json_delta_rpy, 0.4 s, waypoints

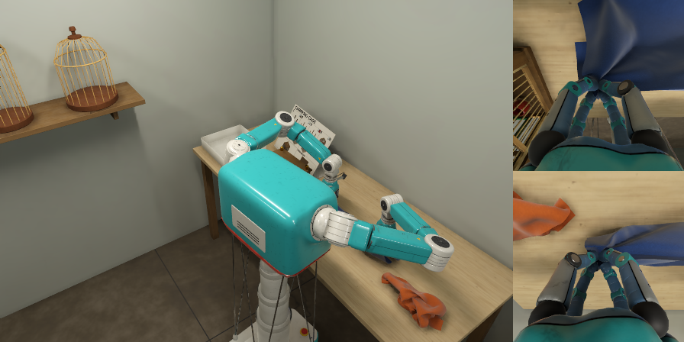R 389 -255 137, 1 -1 -100, 78 62 0, 4, tips 0 -8 124, 8 0 123, 0 9 124, -8 0 124. L 419 79 136, 0 0 -100, 62 -79 0, 4, tips 0 9 123, 8 0 123, 0 -9 123, -8 0 123. Base. Camera -733 -811 1353, 51 63 -59, 77 -64 -2

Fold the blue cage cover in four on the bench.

{"right": {"position": {"x": -30.7, "y": 2.8, "z": -26.6}, "grip": 0.00, "thumb": {"thumb_x": 0.0, "thumb_y": 23.8, "thumb_z": -16.6}, "index": {"index_x": -31.3, "index_y": 0.0, "index_z": -25.3}, "middle": {"middle_x": 0.0, "middle_y": -34.6, "middle_z": -26.8}, "ring": {"ring_x": 32.9, "ring_y": 0.0, "ring_z": -26.4}}, "left": {"position": {"x": -29.7, "y": 3.8, "z": -25.7}, "rotation": {"roll": 0.0, "pitch": -0.3, "yaw": 0.0}, "grip": 0.00, "thumb": {"thumb_x": 0.0, "thumb_y": -21.2, "thumb_z": -14.7}, "index": {"index_x": -30.9, "index_y": 0.0, "index_z": -24.8}, "middle": {"middle_x": 0.0, "middle_y": 30.6, "middle_z": -24.1}, "ring": {"ring_x": 31.7, "ring_y": 0.0, "ring_z": -25.2}}}
